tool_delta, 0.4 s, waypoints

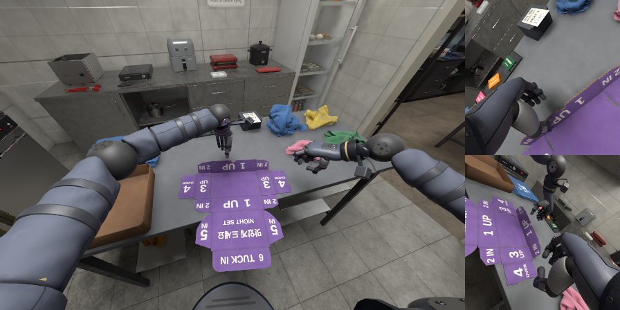R 254 423 374, -20 97 15, -78 -26 57, 9, tips 17 30 106, 18 64 108, 6 43 74, -10 40 66, -21 39 59. L -21 476 509, 1 97 -24, -5 -24 -97, 42, tips 15 -18 124, 21 -76 125, 4 -75 125, -12 -76 121, -27 -77 110. Base. Camera 1418, 0 70 72, 100 0 0

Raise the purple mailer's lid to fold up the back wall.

R500500500500500500499t501500500i500500500m500500501r500500499l500500500 L500500495500500500504t500507502i499491502m500509497r500506498l500501499
